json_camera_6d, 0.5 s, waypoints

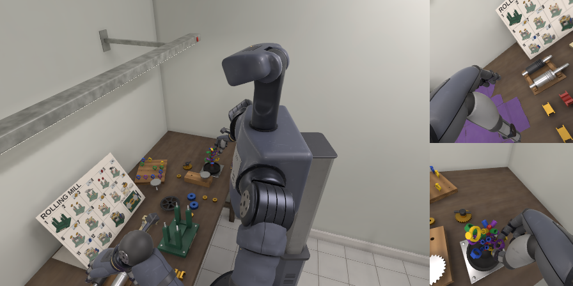R 14 53 1464, -36 88 33, -46 -47 76, 8, tips 14 31 124, 15 64 125, 6 44 67, -10 42 59, -21 40 54. L -270 367 699, -1 84 55, 96 17 -24, 96, tips 15 12 123, 21 -106 124, 4 -106 125, -13 -107 122, -28 -104 102. Base. Camera 981, 1 -84 -55
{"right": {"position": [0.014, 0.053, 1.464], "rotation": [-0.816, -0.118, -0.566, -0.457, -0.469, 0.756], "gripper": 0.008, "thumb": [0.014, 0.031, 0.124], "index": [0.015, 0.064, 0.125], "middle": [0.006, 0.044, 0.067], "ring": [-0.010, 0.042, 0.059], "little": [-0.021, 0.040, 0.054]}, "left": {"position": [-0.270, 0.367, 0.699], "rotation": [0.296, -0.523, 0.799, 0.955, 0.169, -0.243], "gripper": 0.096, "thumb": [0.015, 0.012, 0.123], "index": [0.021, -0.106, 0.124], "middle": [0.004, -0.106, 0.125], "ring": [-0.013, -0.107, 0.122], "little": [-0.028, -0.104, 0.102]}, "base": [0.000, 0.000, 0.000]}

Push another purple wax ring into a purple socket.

{"right": {"position": [0.014, 0.053, 1.464], "rotation": [-0.815, -0.118, -0.567, -0.457, -0.469, 0.756], "gripper": 0.013, "thumb": [0.014, 0.027, 0.124], "index": [0.016, 0.068, 0.125], "middle": [0.006, 0.044, 0.067], "ring": [-0.010, 0.042, 0.059], "little": [-0.021, 0.040, 0.054]}, "left": {"position": [-0.270, 0.367, 0.699], "rotation": [0.296, -0.523, 0.799, 0.955, 0.169, -0.243], "gripper": 0.096, "thumb": [0.015, 0.012, 0.123], "index": [0.021, -0.106, 0.124], "middle": [0.004, -0.106, 0.125], "ring": [-0.013, -0.107, 0.122], "little": [-0.028, -0.104, 0.102]}, "base": [0.000, 0.000, 0.000]}
